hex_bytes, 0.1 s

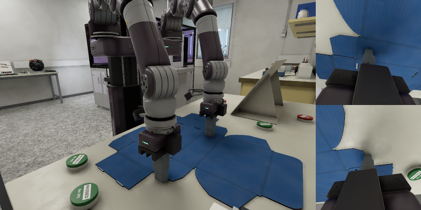R 3 271 326, 0 100 -1, -64 0 -77, 0. L 187 269 543, 0 100 1, -64 1 -77, 0. Base. Camera 283, 0 28 96, 100 2 0

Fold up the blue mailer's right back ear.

8097FC7E8800800800FFF800800800800800800FFF800800800
